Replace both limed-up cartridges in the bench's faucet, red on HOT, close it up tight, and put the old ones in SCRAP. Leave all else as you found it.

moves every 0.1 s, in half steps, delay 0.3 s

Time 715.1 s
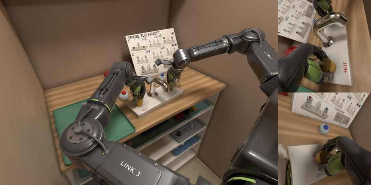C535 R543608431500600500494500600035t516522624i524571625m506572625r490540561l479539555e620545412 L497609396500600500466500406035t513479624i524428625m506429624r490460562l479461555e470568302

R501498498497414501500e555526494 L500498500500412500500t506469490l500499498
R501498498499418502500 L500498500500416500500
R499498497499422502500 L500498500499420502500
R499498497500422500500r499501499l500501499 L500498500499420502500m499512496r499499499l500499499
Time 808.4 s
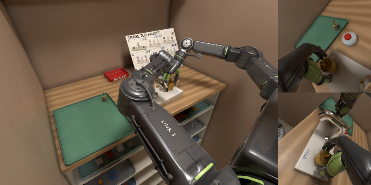C535 R543608431500600499418499442054t515512624i524581625m506582625r490540566l478539559e628566416 L497608395500600500598500521054t515488625i524418626m507418625r490460566l479461560e498557328

hold
Rt500505500i500495500m500495500 Lt500495500i500505500m500505500
R501498498502502501500t500512500i500488500m500488500 L501498498500502500500t500488500i500512500m500512500
Rt500512500i500488500m500488500 L499498497500500500500i500512500m500512500
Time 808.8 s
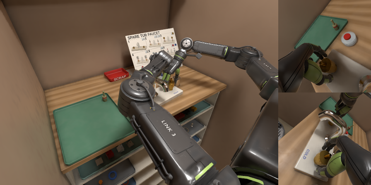C535 R543608431500600499418500442054t515512624i524581625m506582625r490540566l478539559e628566416 L497608396500600500598500521054t515488625i524418626m507418625r490460566l479461560e498557328

R501496498500506500500t500503500i500496500m500496500 L499498497500506500500t500497500i500501500m500504500
R499496497501542498500t500505499i499498500m500498499r500500499 L499498497500542500500t501494499i500501499m500500499r500499499l500500499e471486478
R499498497501582498500t501514496i499495498m500494497r500500497l501500498e558482487 L498498499500580500500t501485497i499505498m499503498r500500497l500500498
R500496496502592501500t502522494i498490497m499490496 L497496496500592500500t501478494i499511497m499508496l501500497
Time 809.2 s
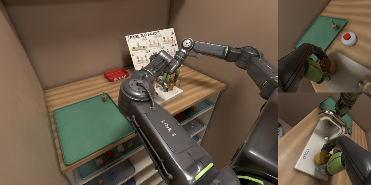C535 R543608431499600500418499443038t515520625i524573626m506573626r490540566l478539559e628566416 L497608396500600500598500521038t515481625i524428626m507428626r490460566l479461560e498557328

R500496496502586501500r500500497l501501497 L496496495501586498500i499509498m500508497r500500497
R497494496502582501500t503521495i499487498m500488497r500500497e525480490 L495496497501582498500t499478494i499512498m500511497r500500497l501499497e445496445
R497494496502582501500l500500498 L496496498503582499500r500500497
R499494497501580503500i499488498m500489497r500500497l500500498 L496496498503582499500r500500497l500500498
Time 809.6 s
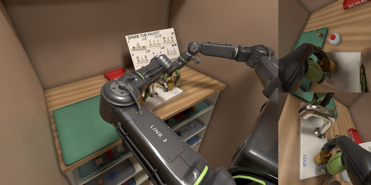C535 R543608431501600500400501496036t514522624i524573625m506573625r490540563l479539557e638563413 L497609396500600499594500465035t517479624i524428625m506428624r490460564l479461557e488554320

R499494497500584500500t504522495l500500498e481472502 L496496498500584500500t499477494r500500497l500500498
R497494496500588500500 L496496498500588500500e466512456
R496494498503590499500r500501497l500501498 L496496498501590498500r500499497l500499498
R496494498503588499500 L496496498501588498500e481528477
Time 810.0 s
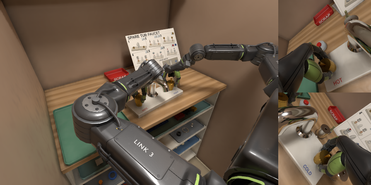C535 R543608431500600500416500554035t514522624i525572625m506572625r490540560l479540555e641560412 L497609396500600500555500417035t517479624i524429625m506429625r490460560l479461555e476556308

R498494499500584500500 L498496499501584498500
R498494499500582500500m500490497r500501499l500501498 L498494499501582498500t498477494r499499499l500499499
R498494499501584498500e417480500 L497494501501584498500
R498494499501582498500 L497494501501584498500e523550539
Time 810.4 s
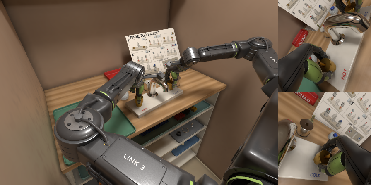C535 R543608431500600500467500594035t514521624i524572625m506571625r490541558l478541553e630554414 L497609396499600499493499400035t516479624i524429625m506429625r490459557l479460552e470560301

R498494499501584498500t505523494r499501499 L497494501501584498500m500509498r500499499l500499499
R498494499501586498500e415478486 L497494501501586498500
R498494499501578498500e426462478 L497494501501578498500
R498494499501546498500 L497494501501544498500
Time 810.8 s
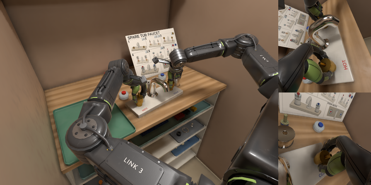C535 R543608431499600500528501596036t514521624i524571625m506571625r490542557l478542551e615550414 L497609396499600500436499423035t516479624i524429625m506429625r490459557l478459552e472570305

L497494501501514498500
Lt497478494m500510496r500499500
hold
Rt504515497i499493499m500493498 L500494500t497486497i499508498m500507498
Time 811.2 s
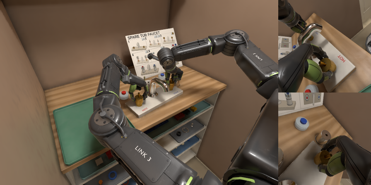C535 R543608431500600500567500574035t513521624i524571625m506572625r490542556l478542551e601546411 L497609396500600500410500457035t516478624i524428626m506428625r490458556l478458551e481571317

R499494497500498500500t501504500i500498500m500498500 L499494497502498501500t499497500i500502500m500502500r500501500
R499494497500486500500t500498500i500502500m500502500 L499494497502484501500t500501500i500498500m500498500
R499494497498452499500t500496500i500503500m500504500e532490503 L499494497499450502500t500503500i500496500m500496500
R500496496498422499500t500494500i500507500m500507500r500500501l500500501 L499496497499420502500t500506500i499493500m500493500r500500501l500500501
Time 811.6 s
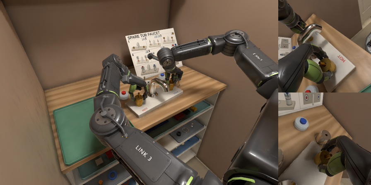C535 R543608431500600500567500575036t513521624i524572626m506572626r490542556l478542551e601546411 L497609396500600500409500458035t516479624i524428626m506428625r490457556l478458551e482571317

R503496495500414500500t501492500i500509500m500509500r500500503l500498504 L501498494500412500500t500509499i499491499m500491500r500500503l500502504
R503498495500414500500t501494500m500506500r500499503l500499503e578508506 L503498495500414500500t499507500i499494500m500494500r500501503l500501503
R502498496500416500500t501497500i500503500r500498507l501498505 L502498496500414500500t499503500i500498500r500501507l500501504
R501500498498418499500t501500500l500500503 L501498498500416500500
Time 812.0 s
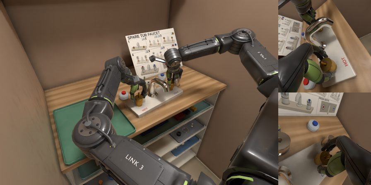C535 R543608431500600500531500595046t513516624i524576626m506577626r490542557l478542551e609545412 L496609396499600500435499424046t516483625i524422626m506423625r490458557l478458551e474571308

R501498498497420501500r500500504e571522498 L499498497500418500500l501502504
R501498498499416502500r500500502l500500502 L499498497502414501500r500500502
R501498498499412502500r500500502 L501498498502410501500r500500502l501501503
R501500498500414500500 L501498498500410500500
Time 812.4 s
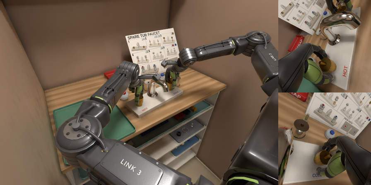C535 R543608431501600500468500595055t514512625i524581626m506582626r490540563l478540556e626548413 L497609396500600499492499400055t515488625i524419626m506418625r490459563l478459556e469565301

R501498498499418502500l501500501 L499498497500416500500
R501498498497422501500e517514497 L499498497500422500500
R499498497498424499500 L500498496500424500500
R499496497500424500500l500499501e488532510 L500498496499422502500
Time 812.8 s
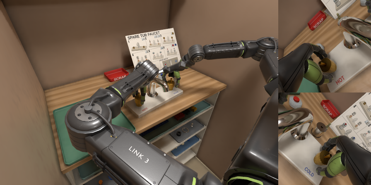C535 R543608431500600501417500555055t515512625i524581626m506582626r490540565l478540558e639554412 L497609396500600500555500417054t515488625i524419626m506418625r490459566l479461559e473559306

R499498497499422502500e479548514 L500498496497422501500
R503500499500416500500e460548518 L502500496498416499500
R501498498500404500500 L505500496500404500500
R499498497499418502500l501500500 L503498495500418500500
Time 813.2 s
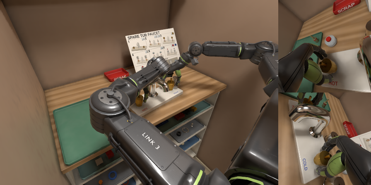C535 R543608431500600500400500500055t515512625i524581626m506582626r490540566l478539559e640558412 L497608396500600500592500461054t515488625i524419626m506418625r490459566l479461559e483557316

R499498497499458502500 L503498495498458499500
R500496496
R501496494501498498500
hold
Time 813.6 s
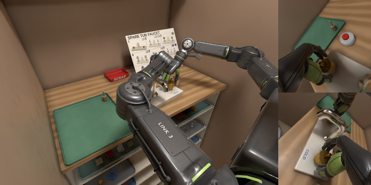C535 R543608432499600500417499444055t515512625i524581626m506582626r490540566l478539559e629566415 L497609396500600500598500520054t515488625i524419626m506418625r490459566l479461559e496559328

hold
R500498500500502500500t500511500i500489500m500489500 L499500497500502500500t500489500i500511500m500511500
Rt500512500i500488500m500487500 L499500497t500488500i500512500m500512500
Rt500512500i499488500m500487500 L499498497t500489500i500512500m500512500
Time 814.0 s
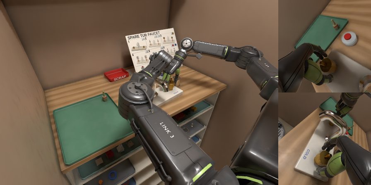C535 R543608431500600500419500442055t515512625i524581626m506582626r490540566l479539559e628566416 L497608395500600500598500522054t515488625i524419626m506418625r490459566l479461559e498560329

R500498496501506498500t500504499i499499499m500499499 L499496497500506500500t500502500
R501498498501544498500t501507499i499495499m500495498 L499498497500542500500t500495499i499504499m500501499e469488477
R501498498503582499500t502516496i499491498m500492496r500500497l500500498e564482485 L498498499500582500500t501485497i499507498m500504498r500500498l500500498
R500496496502592501500t503523494i499487497m500488496l501500497 L501496498502592501500t502475494i499510497m500508497r500500497
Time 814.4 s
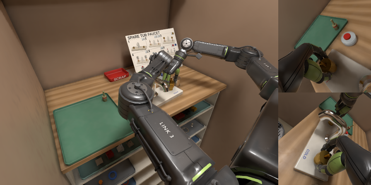C535 R543608431500600500418500443038t515520625i524572626m506572627r490540566l479539559e628566416 L497609396500600500598500521037t515481625i524428626m506429626r490459566l479461559e497560328

R500496496501586503500i498487497 L500496496503586499500t502475494i499512497m499509497l501500497
R499496497502584501500t504523494i498486497m500487496r500500497l501501497 L499496497501582498500t501476494i498514497m499511497r500500497e443498444
R499496497502582501500t504522494 L498496499501580498500r500500497l501499498
R499496497502580501500r500500497l500500498e496478498 L498496499501580498500l500500498
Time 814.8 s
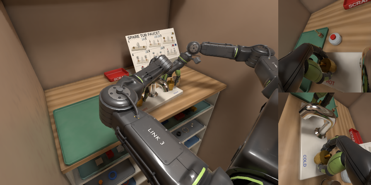C535 R543608431501600500400501496035t514522624i525572626m506572625r490540563l479539557e638563413 L497609396499600500594500465035t516480624i524428626m507430625r490459564l479461557e487558320

R500496496500584500500r500500497l500500498 L499496497500584500500t500476494r500500497l500500498
R499496497500588500500e461472507 L499496497501588498500l500500498e468514457
R499494497502590501500r500501497l500501498 L499498497499590497500e474510462
R499494497503588499500 L499496497499586497500r500499497l500499498
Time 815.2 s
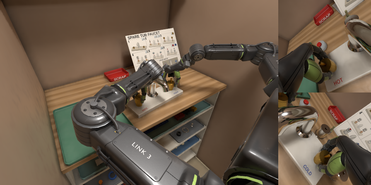C535 R543608431500600500416500554035t514521624i524571626m506571625r490540561l479540555e641559412 L497609396500600500556500417035t516480624i524429626m506430625r490459561l479460555e476559309

R499494497501584498500 L501496498501584498500
R499494497500582500500t504524494m500489496r500501499l500501499e419480504 L500496496501582498500
R499494497500584500500 L500496496499584497500
R499494497501586498500 L501494498499586497500t499477494i499515496r499499499l500499499e527544540
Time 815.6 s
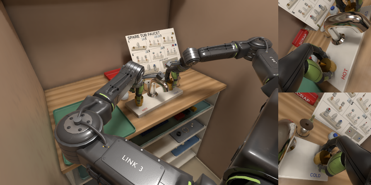C535 R543608431500600500468500595035t514521624i524571626m506571625r490541558l478541552e631554414 L497609396499600499493499400035t516479625i524428626m505430625r490459558l479460552e470562301

R499494497501588498500t504524494r500501499e414488492 L499494497501588498500
R497496496501590498500e417470482 L499494497501590498500
R499494497501572498500e430464478 L499494497501574498500
R499494497501538498500 L500494496501538498500
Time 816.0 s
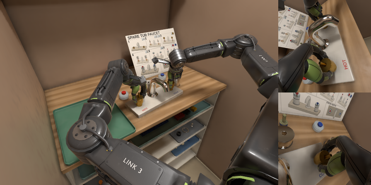C535 R543609431499600500531500595035t514521624i524570626m506571625r490541557l478541552e614551414 L497609396499600500435500424035t516479625i524428626m505430626r490458556l478459551e472571305

hold
hold
L499494497499500502500
Rt506524494r499501499
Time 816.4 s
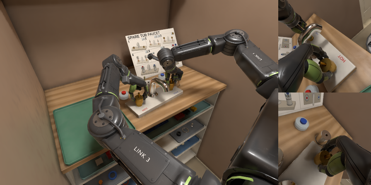C535 R543609431500600501567499575035t513521624i524570626m506571625r490542556l478541551e601545411 L497609396501600501409501458035t515479624i525429626m506430626r490458556l478459551e481572316

hold
Rt504513497i499493498m500494498 Lt500487497i498508498m500506498
Rt500501500i500499500m500499500r501499500 L499494497500498500500t500499500i500501500m500501500
R499494497498480499500t499498500i500502500m500502500 L499494497500480500500t500502500i500498500m500498500
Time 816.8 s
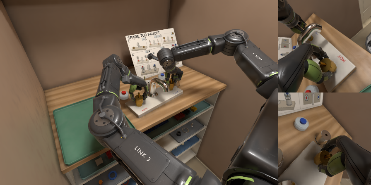C535 R543609431500600501567499575035t514521624i524570626m506571625r490543556l478541551e601545411 L497609396500600500409500458035t515479624i525429626m506430626r490458556l478459551e481572316

R499494497497444501500t500496500i500504500m500504500 L499496497499444502500t500504500i500496500m500496500
R500496496497418501500t500492500i500511500m500509500r500499502l500500501e566492507 L500498496499418502500t500508499i500491499m500490499r500501502l500501501
R501498494500412500500t501491500m500510500r500497503l501498503 L501498494500412500500t500509499i499490499m500490499r500501504l500501503
R501498494500416500500t501495500i499507500m500506500r499499506l501498505 L503498495500414500500t500505500i499494500m500493500
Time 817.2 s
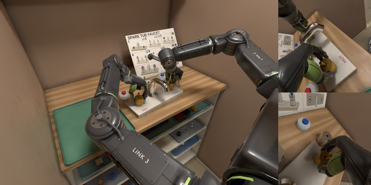C535 R543608432500600500557500582039t514518624i524572626m506573626r491542556l478542551e602545411 L497609397500600500415500447039t515481625i525427626m506428626r490458556l478459551e480572315

R501498498500416500500t501500500i499502500l500499503 L502502496500412500500m501498500r500501507l501501505
R500498500499416502500r500500503l500500502e579520500 L501500498500414500500i500501500
R501500498497416501500r500500502l500500502 L499498497500414500500t500499500l500500503e501478498
R502498496498414499500i500499500r500500502 L499498497502410501500i500501500r500500502l500500502
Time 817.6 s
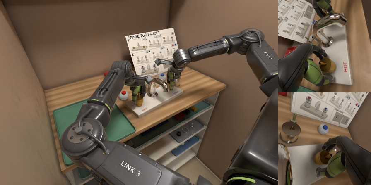C535 R543608431500600500495500600057t514510624i524582626m506582626r490540560l479540555e618545412 L497609396499600500465499406056t515489624i524417625m506418625r490459560l478460554e470570303

R502498496500410500500r500500502 L499498497502408501500r500500502l500500502
R501500498499412502500r500500502l500500502 L499498497500412500500
R501500498499420502500r500500502 L501498498500418500500
R499498497497424501500 L500498496500422500500e542486550
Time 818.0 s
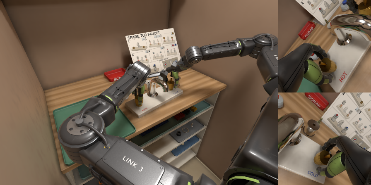C535 R543608431501600500435501576055t515512624i524582626m506582626r490540563l478540557e634550412 L497609396500600500530500405055t515488624i524418625m507418625r490460565l478460558e471564302

R499498497497424501500 L500498496500424500500l501501501
R498496499499426502500e487528509 L500498496497424501500
R500496500500426500500e475544514 L502500496497424501500
R501498498500416500500 L502500496498416499500
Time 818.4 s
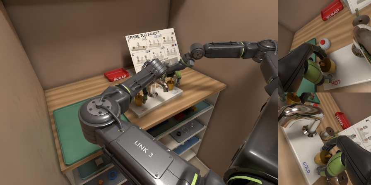C535 R543608431501600500403501524054t515512624i524581626m506582626r490540566l478540559e641556411 L497609396500600501579500439054t515488624i524419626m507418625r490460566l478460559e478561312

R501500498500402500500 L503500495498404499500
R499498497499424502500 L503500495499426502500
R500496496499466502500 L503498495499468502500
L501496494500492500500
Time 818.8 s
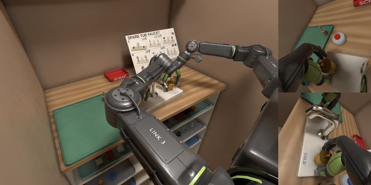C535 R543608431500600500407500464054t515512624i524581626m506582626r490540566l478540559e636563414 L497609396500600500600500498054t515488624i524419626m507418625r490460566l479461560e489561323

R500496496501500498500
hold
Rt500501500i500499500m500498500 Lt500499500i500501500m500501500
Rt500512500i500488500m500487500 Lt500488500i500512500m500512500
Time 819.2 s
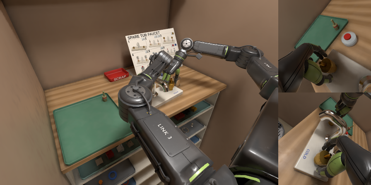C535 R543608431499600500419499442054t515512624i524581626m506582626r490540566l478540559e628565416 L497609395500600500598500522054t515488624i524419626m507418625r490460566l479461560e497563329

R502498496500502500500 L499498497500502500500
Rt500511500i500489500m500489500 Lt500489500i500512500m500512500
Rt501500500i500498499m500498499 Lt500503500i500502500
R501498498503526499500t501508498i499494498m500494497r500500499 L499498497500526500500t501494499i499504499m500502499r500500499l500500499e482490486
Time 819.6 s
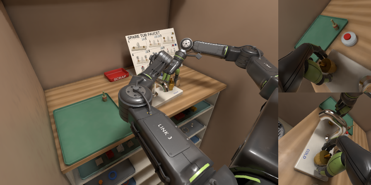C535 R543608431500600500418500442043t515517625i524575626m506575626r490540566l478540559e628565416 L497609396500600500598500522043t515483624i524425626m507424626r490460566l479461560e497563329

R501498498503568499500t502518496i499490497m500490496r500500497l501500498 L499498497500568500500t502484497i499507498m499505498r500500497l500500498
R502496496502590501500t502524494i499488497m500488496e562482484 L501498498501590498500t502474494i499511497m499508496l501500497
R501496498500590500500t503522494r500500497l501501497 L501496498501588498500r500500497
R499496497500584500500i498488497r500500497 L499496497501584498500t500475494i498514497m500510497r500500497l501499497e442498446
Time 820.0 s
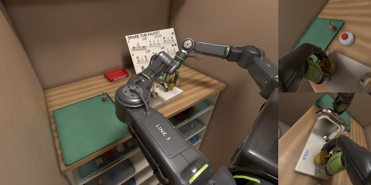C535 R543608431500600500410501456037t515520624i524572625m506572625r490540565l478540559e630565415 L497609396500600500600500506038t515482625i524429626m507430626r490460566l479461559e495562327

R499496497502582501500m499488496l501500498 L498496499501582498500t500476494r500500497
R500496496502582501500r500500497l500500498 L498496499501580498500r500500497l500500498
R500496496502584501500l500500498e487478500 L501496498501582498500r500500497l500500498e458510450
R499496497502586501500 L501496498501586498500
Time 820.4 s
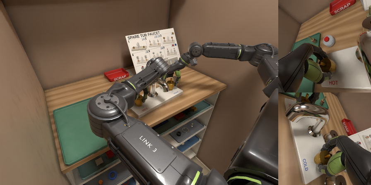C535 R543608431501600500402501520036t514521624i525571625m507572625r490540561l479540556e641561412 L497609396500600499582500443035t516480624i524429626m506430625r490460562l479461556e481560316

R499494497500590500500t503521495r500501497l500501498 L501498498501590498500r500499497l500499498e473512461
R499494497500590500500 L502498496501590498500
R499494497501586498500e428472508 L502496496501586498500
R499494497501584498500r500501499l500501498 L502496496499584497500t500477494m500511496r500499499l500499499
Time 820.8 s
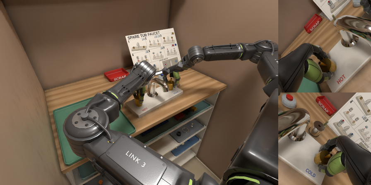C535 R543609431500600500434500575035t515521624i524571625m506572625r490540559l479540554e638557412 L497609396500600499531499405035t515480624i523429626m506430625r490460559l479460553e472563305

R501494498503586499500 L502496496499586497500
R501494498501586498500e418484498 L502496496499586497500
R499494497500586500500r499502499 L502496496499588497500r499499499l500499499e532514548
R500494496501588498500e415478486 L499494497501590498500
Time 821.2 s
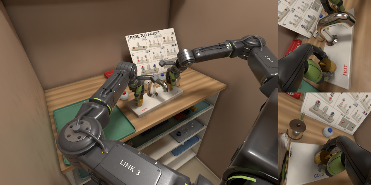C535 R543609431500600500493500600036t515521624i524571625m506571625r490541557l478542551e624552414 L497609396499600500467499406035t515479624i523429626m506430625r490459557l478459552e470567301

R500494496501582498500e423466479 L499494497501582498500
R500494496500548500500 L500494496501548498500
R500494496500516500500 L500494496500516500500
Re493494496
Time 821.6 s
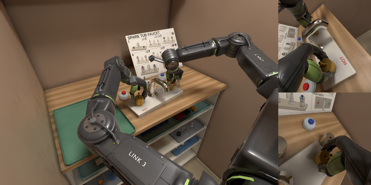C535 R543609431500600500556500583036t515521624i524571625m505571625r490543556l478542551e607549413 L497609397500600500416500445035t514479624i524429626m506430625r490458556l478458551e476571311

hold
hold
R499494497t502516497i499492499m500493498 Lt500484497i499510498m500508498r500499500
R499494497500492500500t500505499i500498499m500498499 L499494497500492500500t500495499i500503499m500502499
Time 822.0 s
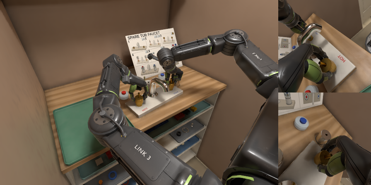C535 R543609431500600500567500574036t515521624i524571625m505571625r490543556l478542551e601545411 L497609396500600500409500458035t514479624i524429626m506430625r490458556l478458551e481571316

R499494497500458500500t500499500i500501500m500501500 L499494497500458500500t500501500i500499500m500499500r500501500
R499494497500424500500t500497500i500503500m500503500 L500496496501424503500t500503500i500496500m500497500r500501500
R499496497502414501500t500495500i500505500m500506500e572498508 L501498494501412503500t501505500i499493500m500494500e451486437
R502498496499414502500t500491500i500510500m501510500r500499502l500499501 L500500496500412500500t501510500i499489500m500489500r500501502l500501501
